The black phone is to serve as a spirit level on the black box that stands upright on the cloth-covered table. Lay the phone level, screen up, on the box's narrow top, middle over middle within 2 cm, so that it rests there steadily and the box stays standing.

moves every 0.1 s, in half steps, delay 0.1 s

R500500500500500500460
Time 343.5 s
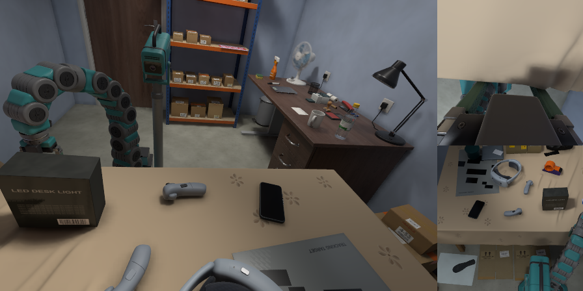C532 R372642393500600500401500486080e392572449

R500494500495498496500
R501484503488494491500
R500468504480486486500
R502454505469480480500
R505442504463472478500
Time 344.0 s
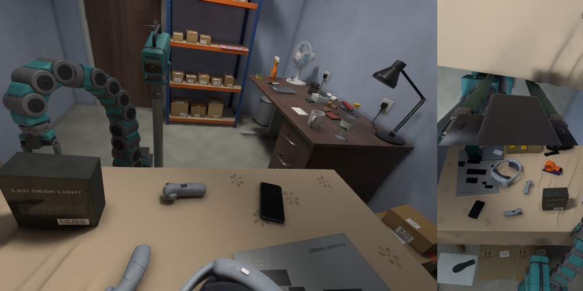C532 R373635394511598485403507475060e384572460

R506434502464464482500
R508434496466460489500
R511434493465458496500
R527440491467460498500
R545448487468464501500
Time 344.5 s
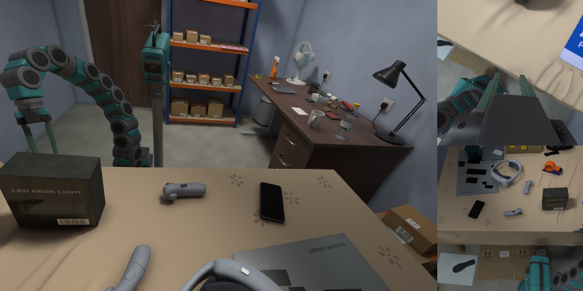C532 R376617393530587462420502440040e371575474

R570458483473470503500
R594472483480476503500
R607480482482478504500
R609480481482480504500
R609480483483480505500
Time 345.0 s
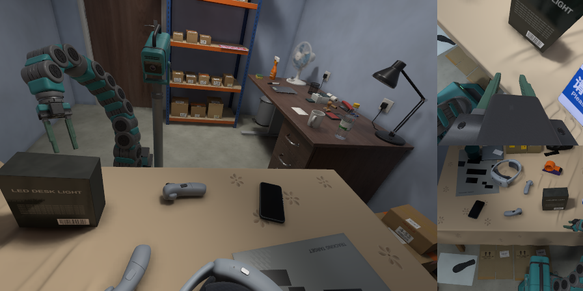C532 R401609388537580453437484424040e378574478

R607480482482480504500
R609484481482480504500
R609482481482482504500
R608484480483482505500e551492493
R608484480481482506500
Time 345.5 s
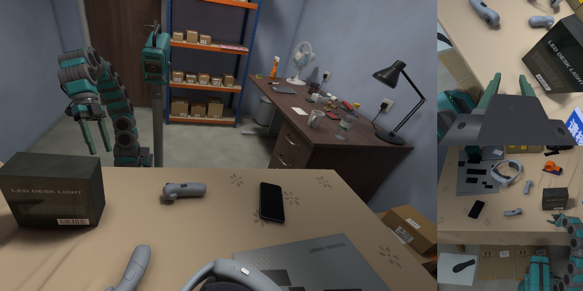C532 R431604383542574447453468418040e391571477

R609488481481482506500
R609490481483484505500
R608496480483484505500
R608498478483484506500
R609502481485486507500
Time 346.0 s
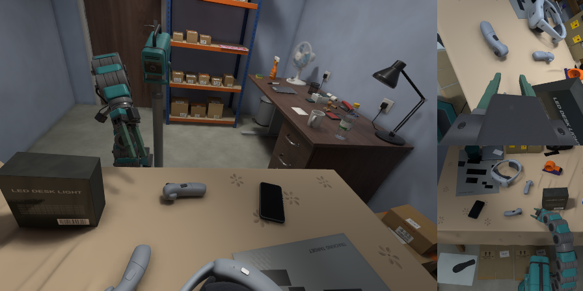C532 R461601378545568443469452418040e406570472

R609504481485486505500
R607506482485486505500
R607510482485486507500
R608508480485486507500
R608506480485488505500
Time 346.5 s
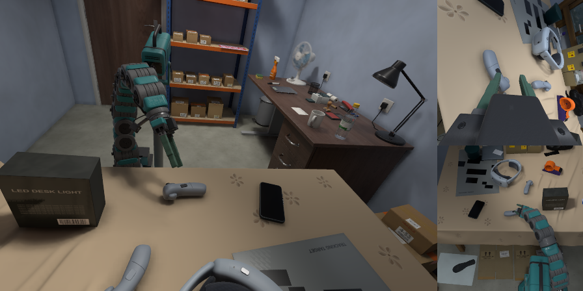C532 R491603373547564440483439422040e425572465

R608510480485488505500
R609510483485486507500
R609508483485486507500
R609508481485488507500
R608508480485488507500
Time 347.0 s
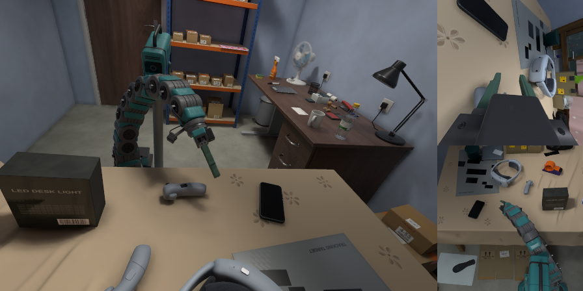C532 R521605369549560437498429430040e446577457

R608508480485488507500
R607508482485488507500
R608508480485488505500
R603508481485488505500
R594506483485488505500
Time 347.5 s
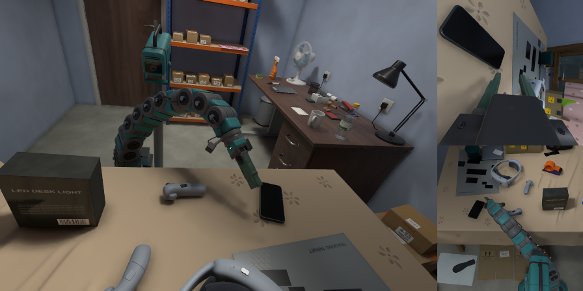C532 R551607364551556434511420440040e468587443

R575506487488490504500
R553504490491494501500
R527502495496496500500
R511502500
R500498500499498497500
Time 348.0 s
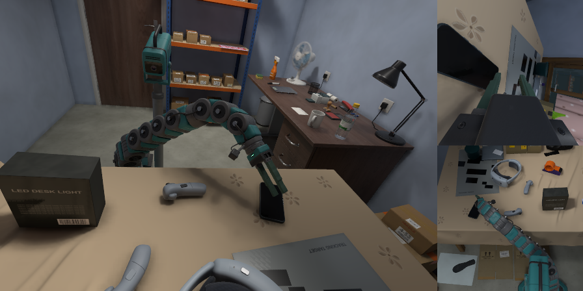C532 R563608362552554434516417446040e477595434

hold
hold
R499502491497498501500
R496506475495496507500
R495516451491492512500e508516462
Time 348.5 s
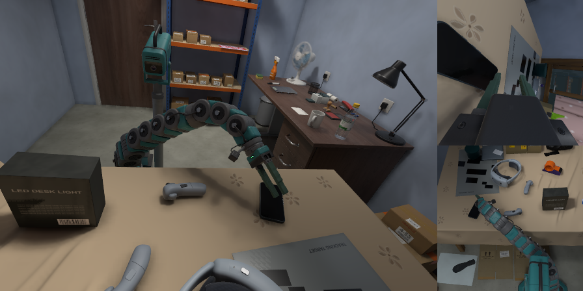C532 R563609359552553434519417448040e476595432

R495524428488488515500
R494536430488488515500
R495544445490490511500
R496540475493494506500
R498528499
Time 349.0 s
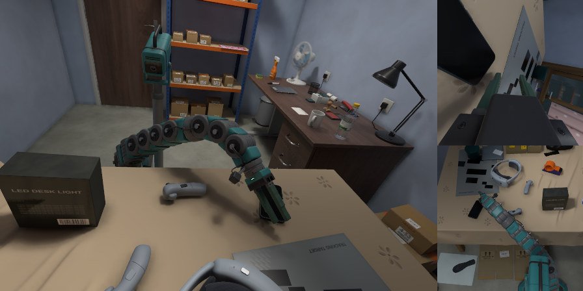C532 R562619343552553434533415458040e477600423

R500516523498500499500
R503504539
R505500549
R510498555
R508498558
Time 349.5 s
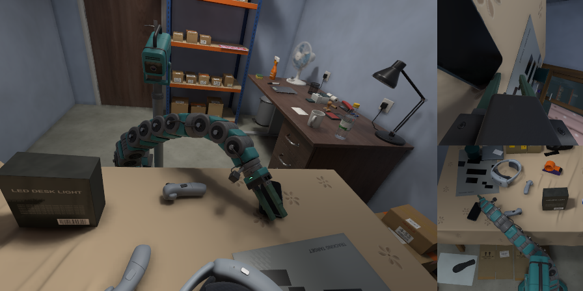C532 R564621354553553433532415459040e477597434

R508498558
R508498558
R508498558
R510498559
R509500557
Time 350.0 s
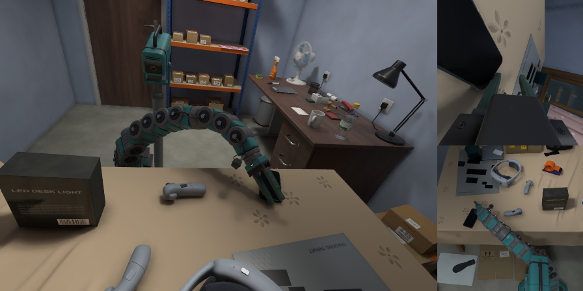C532 R567621370553552433533415459040e478596447

R507500556
R506498558
R508498554
R507496545
R502484530498504499500
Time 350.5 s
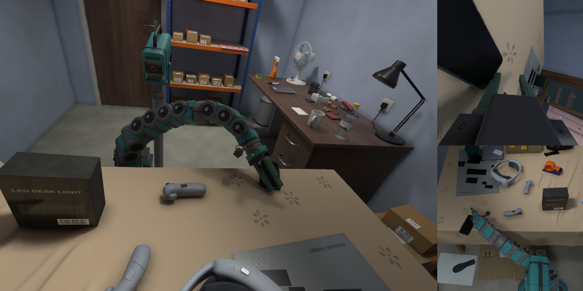C532 R569621384553553433533415459040e478596458

R498466518495510496500
R495464524492514493500
R497472544488518491500
R495484566484524492500
R498494587482528491500
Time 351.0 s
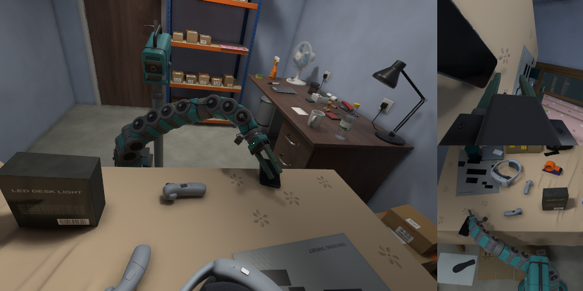C532 R568614395544543421521410463040e481600468

R499496589482526491500e535554543
R498498576485524494500e539550523
R497498567487522495500e546550515
R498496563488520493500e550550521
R497496559487520495500e551548534
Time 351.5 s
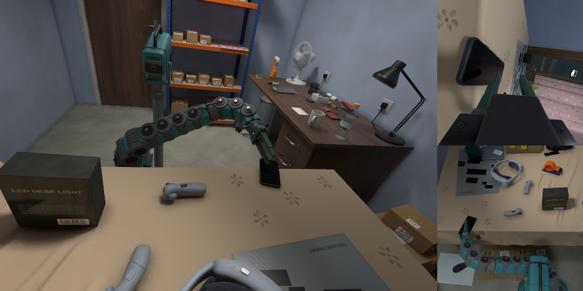C532 R569613416529527408508404474040e491613478

R496500558488520498500
R495500560488520498500
R497498559486518497500
R499500559485518499500
R500502553487518500500
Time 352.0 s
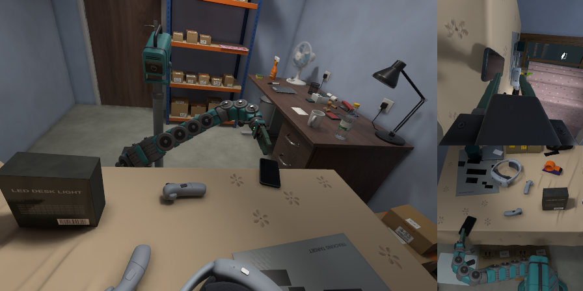C532 R569613432514516402501401484040e503622493

R499502544489516500500
R500502530493510502500e527516542
R497498514e509502522
hold
hold
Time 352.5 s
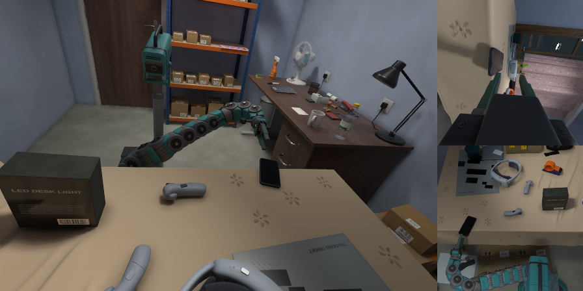C532 R568613439506510401501401490040e508625501

hold
R501512496498504499500e513512505
R505526493494510500500e524522511
R509542488491516501500e542540513
R510554484489518500486e555562507
R508550477490516498500e549560499
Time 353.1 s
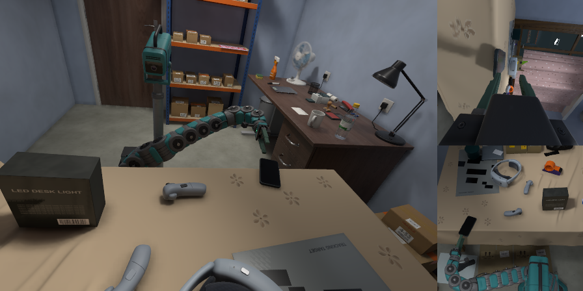C532 R570620437497505400501400494040e515632503

R502534467492514499500e537540492
R497520456496508500500e519510484
R495508451e502484477
R493500457500500500500e497480480
R495500468e501490485
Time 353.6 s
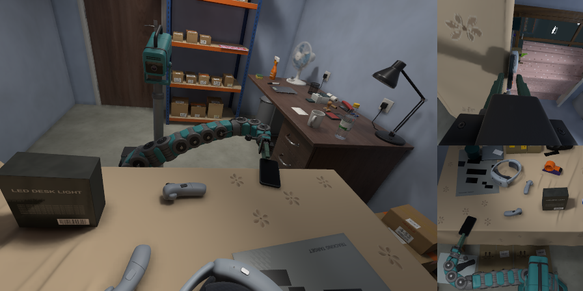C532 R571627427488500401500400500026e519633499

hold
hold
R498498499
R498498499500500500474
R498498499
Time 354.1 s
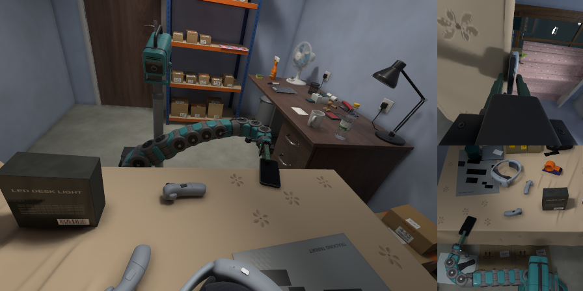C532 R570628424489500401500400500026e518632498

hold
hold
hold
hold
R499492497
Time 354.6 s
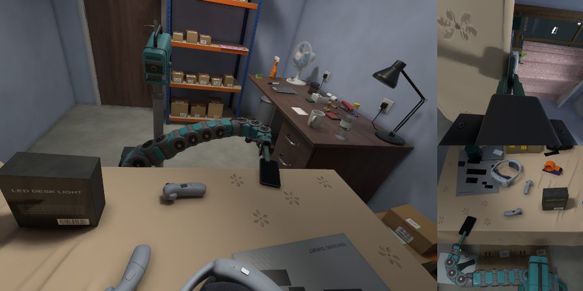C532 R570627424488500401500400500010e518632498

R498476495
R499458487
R503448474
R504452467
R503466469
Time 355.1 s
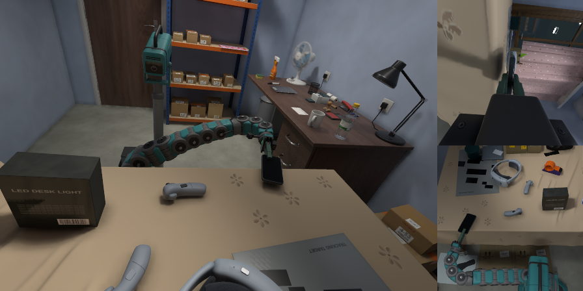C532 R571619420488501401500400499010e522634494

R501476479
R500490489
hold
hold
hold
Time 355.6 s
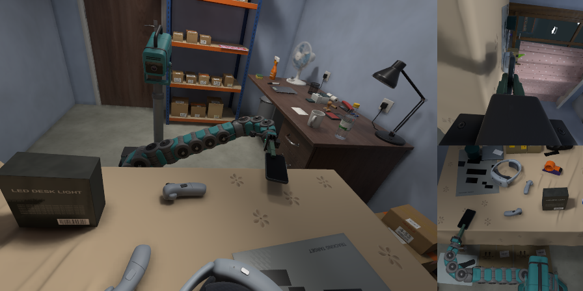C532 R572615416488500401500400500010e524636493

hold
hold
R494498498
R494498498498500499500
hold
hold
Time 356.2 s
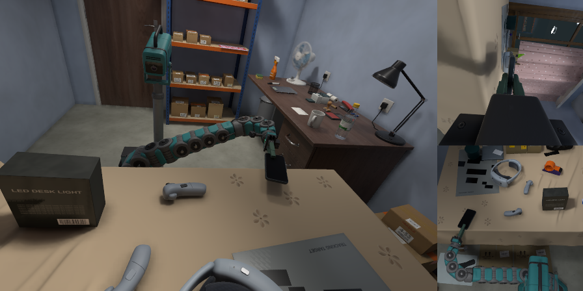C532 R571615416488500401500400500010e523634492

hold
hold
Re503504510
hold
hold
R483488494e481476506
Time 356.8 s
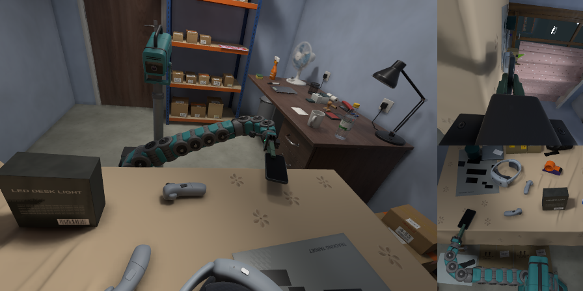C532 R571615416488500401500400500010e522633493

R468478488500498500500e460440500
R456472481e442424485
R449468477502496501500e440426478
R443464475e437432479
R431456468502498501500
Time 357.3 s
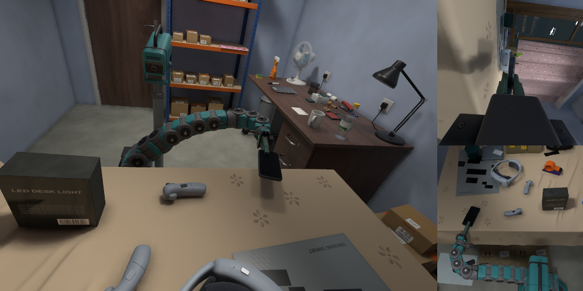C532 R559607411491499400501400501010e506613490

R421448465502496501500
R414442462500496500500
R413444464500498500500e413440464
R414446462502498501500
R414448462501496503500
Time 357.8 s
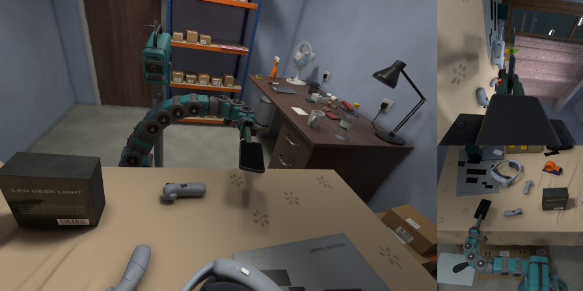C532 R537593401495500400502400500010e480593480

R409448462499496502500
R409452464502496501500
R408458466502496501500e407464463
R404462465e403470462
R404466467499496502500e401474468
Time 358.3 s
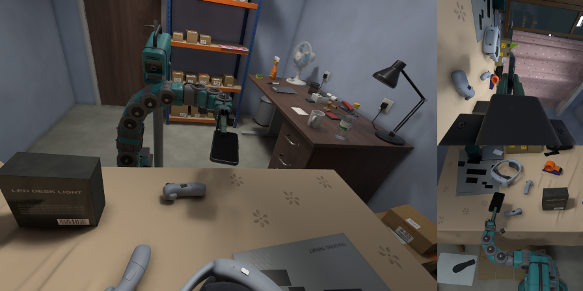C532 R512581391500500400503400500010e452581470

R402470466501496503500e397478468
R399476467502496501500e396484470
R398478469502496501500e395490472
R396482470501496503500e393496473
R398486471499496502500e394502476
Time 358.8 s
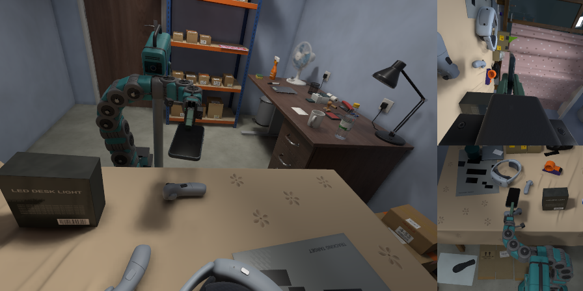C532 R484575383505502400505400499010e421578462

R396486470500496500500e393504478
R398488469502496501500e393510478
R397488468502496501500e395514478
R397490468500496500500e397522479
R398492469499496502500e401526480
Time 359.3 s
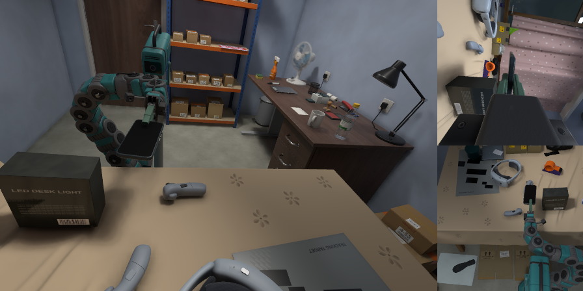C532 R456572374510502401506400498010e390581456

R399494467501496503500e404530482
R396496464e405538480
R398500464500498500500e413544481
R407500468500498500500e423546484
R421500471500498500500e437546485
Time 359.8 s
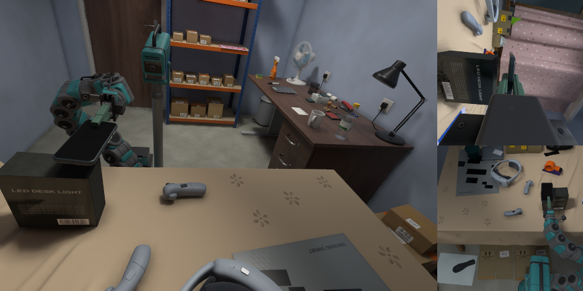C532 R429572365514504401507400497010e366592450

R440500478
R461500485
R483500494
R494498498497500501500
hold
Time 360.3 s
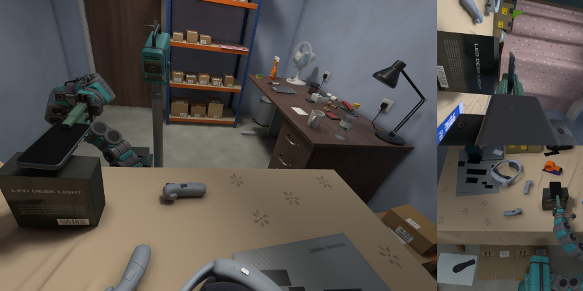C532 R420573361514503401508400498010e359598449

hold
hold
hold
R504498501
hold
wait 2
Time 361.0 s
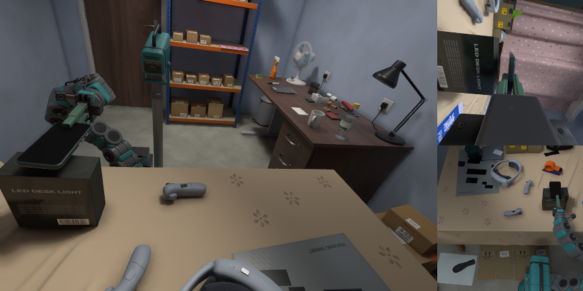C532 R420573361514503401508400498010e359597449

R499504491
R496514482498500499500
R494522475
R493526472496500499500
R493528478e500526513
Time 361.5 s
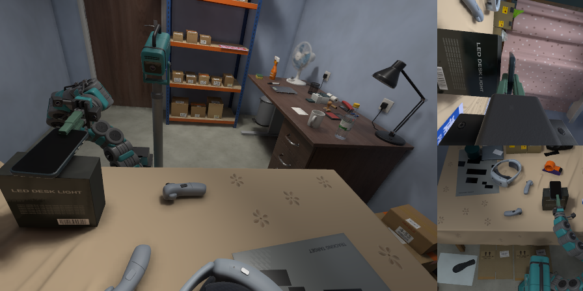C532 R419577356514502401507400499010e359603447

R493528489e500510528
R496520499e500502530
R499514502e501498526
R501506503
hold
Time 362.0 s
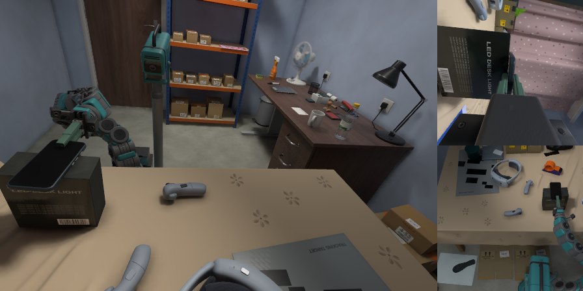C532 R418582355514501401507400500010e360604453

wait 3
R498500499
hold
hold
R496500499500500500526
hold
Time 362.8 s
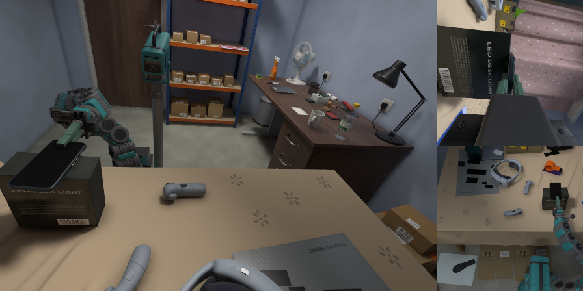C532 R418582355514501401507400500010e359604453

hold
R501500498
hold
hold
R500500500
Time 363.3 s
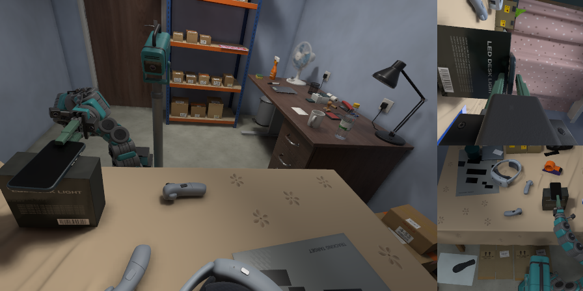C532 R418582355514501401507400500033e359604453

hold
R499500508e498498510
R495500524e498486533
R492498544e492488550
R490496567e481498551
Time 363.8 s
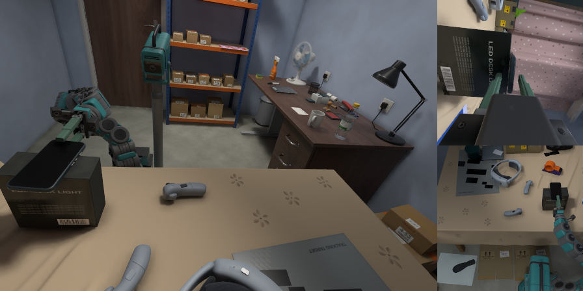C532 R417583358514501401507400500036e359603460

R489498577e474506546
R491500576
R494500564
R492500544
R496502522e488496508
